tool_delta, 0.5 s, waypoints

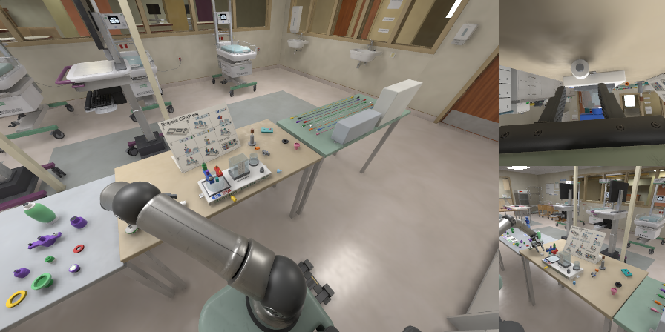R -346 653 443, 80 50 34, -39 0 92, 46. Base. Camera 706, 0 69 72, 100 0 0

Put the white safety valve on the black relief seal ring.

R527500527501500500500 B500500500
